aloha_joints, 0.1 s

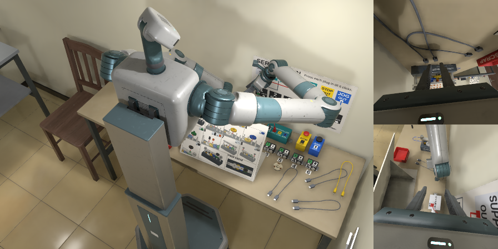R joints 64 49 -80 108 92 -57 -39, 556 -130 261, 0 57 -82, 100 0 0, 60. L joints 60 1 -118 55 70 -104 -7, 519 196 42, -22 77 -60, -96 -27 0, 27. Torso joints 926. Base. Camera -663 -660 1528, 52 40 -75, 53 -84 -8
[1.052, 0.023, -2.056, 0.962, 1.226, -1.816, -0.120, 0.21, 1.119, 0.859, -1.400, 1.881, 1.608, -0.993, -0.686, 0.47, 0.926, 0.000, 0.000, 0.000]

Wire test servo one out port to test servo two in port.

[1.024, 0.013, -2.063, 0.913, 1.209, -1.790, -0.140, 0.21, 1.119, 0.859, -1.400, 1.881, 1.608, -0.993, -0.686, 0.47, 0.925, 0.000, 0.000, 0.000]
